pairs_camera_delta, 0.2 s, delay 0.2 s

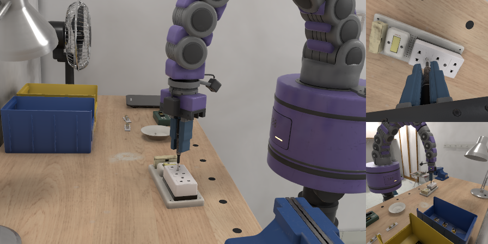R -6 52 946, -6 95 29, 73 24 -64, 14. Base. Camera 443, 6 -95 -29

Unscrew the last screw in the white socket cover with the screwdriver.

position x=-3 y=+4 z=+3 rotation rx=+3.2 ry=-52.1 rz=-15.7 grip=-9 | base forward=+0 left=+0 turn_left=+0.0
